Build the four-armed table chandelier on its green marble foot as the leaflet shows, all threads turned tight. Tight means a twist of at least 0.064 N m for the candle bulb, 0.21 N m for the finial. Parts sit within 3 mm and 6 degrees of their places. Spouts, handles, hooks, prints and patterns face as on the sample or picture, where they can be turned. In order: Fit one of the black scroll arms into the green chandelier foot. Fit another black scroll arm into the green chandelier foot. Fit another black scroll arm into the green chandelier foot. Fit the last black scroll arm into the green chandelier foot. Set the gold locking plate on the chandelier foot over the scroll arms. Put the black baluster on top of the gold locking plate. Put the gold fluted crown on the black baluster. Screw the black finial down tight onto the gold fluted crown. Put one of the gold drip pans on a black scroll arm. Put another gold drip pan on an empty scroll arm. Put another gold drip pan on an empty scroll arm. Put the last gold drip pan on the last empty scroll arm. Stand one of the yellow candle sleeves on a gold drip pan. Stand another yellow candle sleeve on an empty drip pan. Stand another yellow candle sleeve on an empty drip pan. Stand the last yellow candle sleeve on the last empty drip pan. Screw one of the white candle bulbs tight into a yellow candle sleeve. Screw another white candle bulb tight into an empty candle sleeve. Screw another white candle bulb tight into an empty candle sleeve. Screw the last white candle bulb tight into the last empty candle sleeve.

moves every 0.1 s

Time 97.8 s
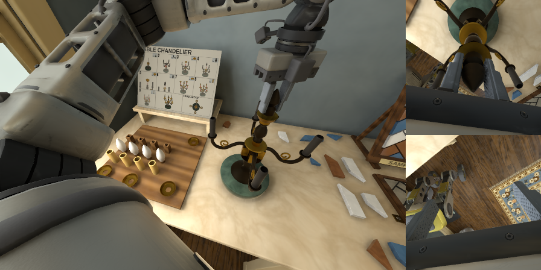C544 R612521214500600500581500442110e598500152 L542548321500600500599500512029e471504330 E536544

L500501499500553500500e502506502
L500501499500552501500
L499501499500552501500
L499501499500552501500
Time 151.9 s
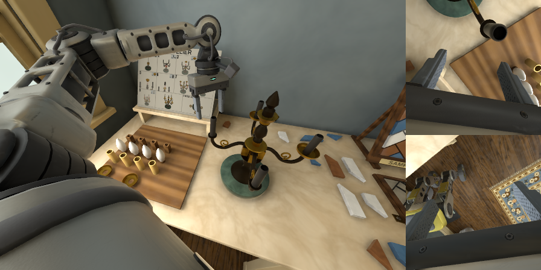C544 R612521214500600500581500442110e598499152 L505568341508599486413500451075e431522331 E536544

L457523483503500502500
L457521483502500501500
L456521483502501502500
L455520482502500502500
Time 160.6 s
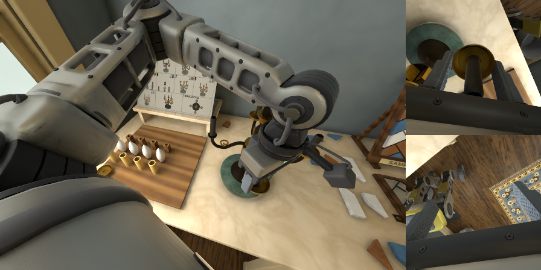C544 R612521214500600500581500442110e598499152 L533577287499600500413499451056e477509331 E536544

hold
L500501500500500500519
hold
hold
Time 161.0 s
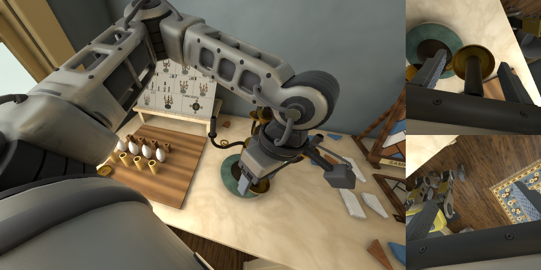C544 R612521214500600500581500442110e598499152 L533578287499600500413499451075e477510331 E536544

hold
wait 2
L498492501
L494485504
L481483513
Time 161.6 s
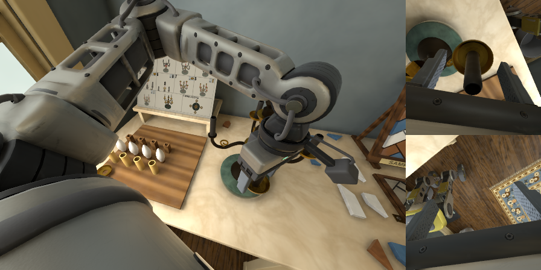C544 R612521214500600500581500442110e598499152 L532574288499600500413499451075e475508331 E536544

L467486522
L459491527
L457496528
L456500527500500500500e438511498
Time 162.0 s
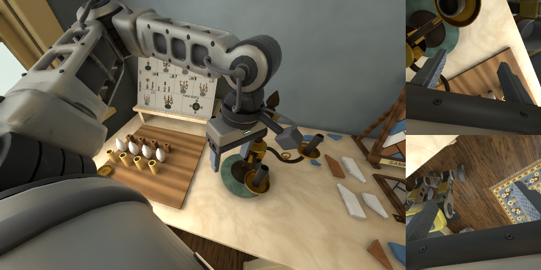C544 R612521214500600500581500442110e598499152 L518570297500600500413500451075e452510333 E536544

L455503527e438513492
L455505526e440517487
L454507525
L454509524
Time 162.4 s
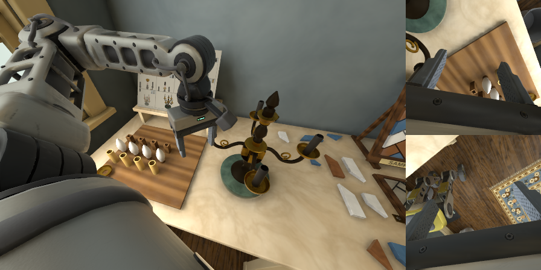C544 R612521214500600500581500442110e598499152 L498572309500600499413500451075e424518327 E536544

L453512522
L453514520
L453516517
L452517514
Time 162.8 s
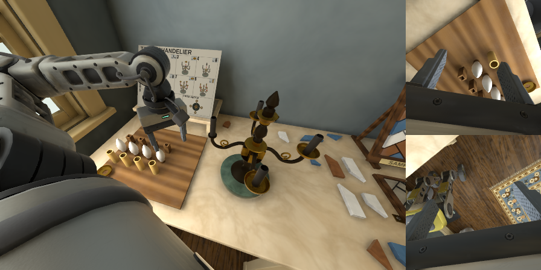C544 R612521214500600500581500442110e598499152 L474578318500600499413500451075e402530311 E536544

L452518511
L451518508e471523449
L451518506e476523447
L451518504e482519447
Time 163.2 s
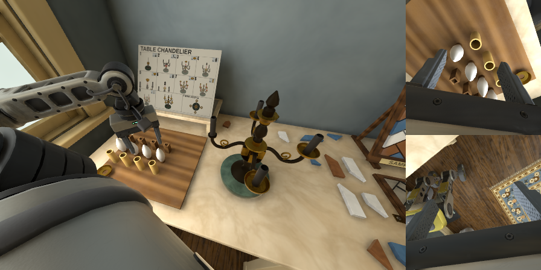C544 R612521214500600500581500442110e598499152 L452586322500600499413500451075e389540288 E536544

L451518502e487512449
L451518501e491510451
L451517501e495507456
L451519501e498505461
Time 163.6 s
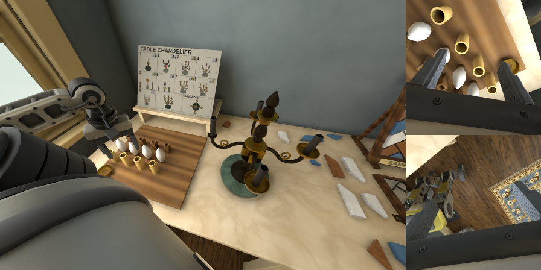C544 R612521214500600500581500442110e598499152 L430594322500600499413500451075e386545266 E536544

L452520500e500503467
L453523499e501502472
L456527499e502502479
L462532499e500495486
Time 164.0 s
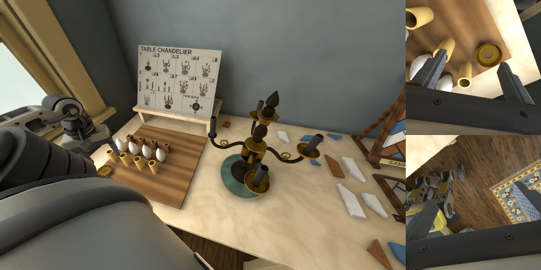C544 R612521214500600500581500442110e598499152 L410605321500600499413500451075e386547254 E536544

L470534499e497483496
L481528499e497483504
L492520500e498491504
L498510501
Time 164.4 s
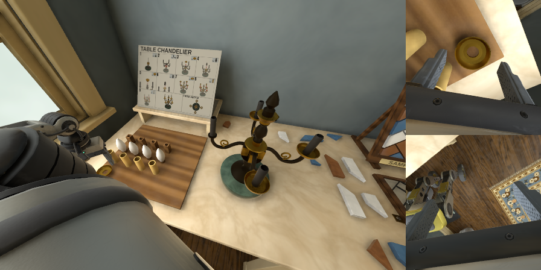C544 R612521214500600500581500442110e598499152 L400617321500600499413500451075e385541254 E536544

hold
hold
L501507500
L501514500501500499500e500500505
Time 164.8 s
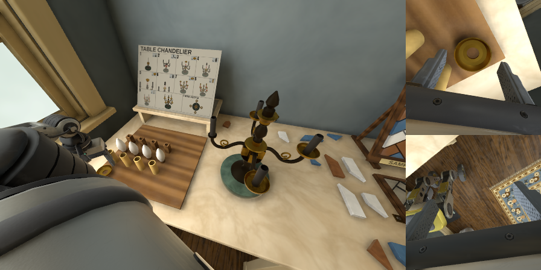C544 R612521214500600500581500442110e598499152 L400618321500600500413500451075e385541254 E536544

L500515500e499495505
L500513499e499494507
L500507500
L500502500
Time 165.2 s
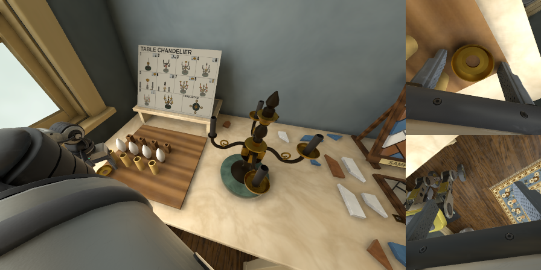C544 R612521214500600500581500442110e598499152 L400624321501600500413501451075e385540257 E536544

hold
hold
L500500500500500500460
L500500500500500500460
L500500500500500500460
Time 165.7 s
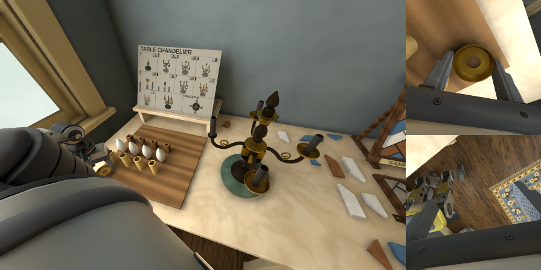C544 R612521214500600500581500442110e598499152 L400624321501600500413501451055e385540257 E536544

L500500500500500500490
L500500500500500500490
L500499500500500500490
hold
L500500500
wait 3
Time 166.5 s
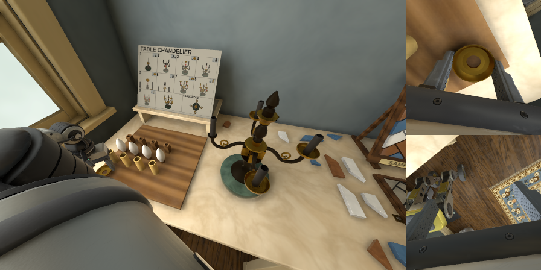C544 R612521214500600500581500442110e598499152 L400624321501600500413501451055e385539257 E536544

L502491500
L505481500
L514470499e500493496
L524461499e500495495
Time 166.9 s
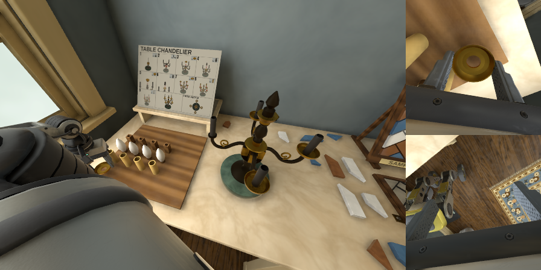C544 R612521214500600500581500442110e598499152 L404616321501600501413501451055e385537255 E536544

L532459499e500494502
L537461500e499495508
L540463500e499498514
L541464500e499497520
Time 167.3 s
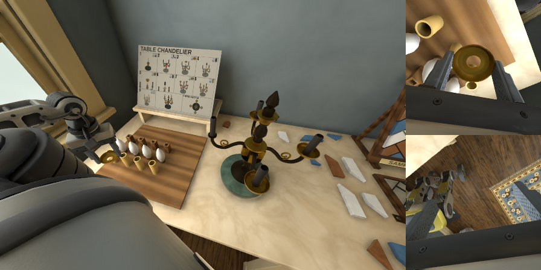C544 R612521214500600500581500442110e598499152 L419599321500600501413501451055e384535258 E536544

L542464500e500498527
L543465501e501501533
L543466502e505501542
L543466503
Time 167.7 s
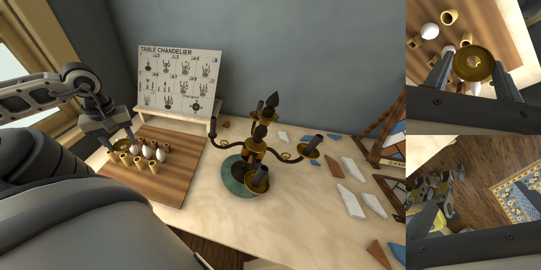C544 R612521214500600500581500442110e598499152 L438583322500600501413501451055e385535273 E536544

L543467503
L543466504
L543467505
L543468505
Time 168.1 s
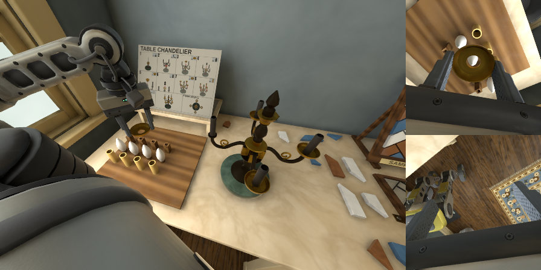C544 R612521214500600500581500442110e598499152 L457567324500600501413501451055e393532297 E536544

L544468506
L545469506
L547473507e545485543
L549476507e547482537
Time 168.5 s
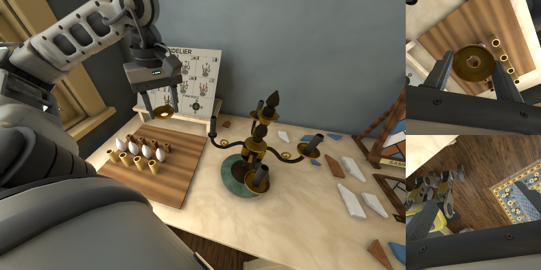C544 R612521214500600500581500442110e598499152 L474555326500600500413500451055e411526319 E536544

L551481506e549482531
L552488505e548482524
L552498505e545484518
L548507504500500499500e540489513
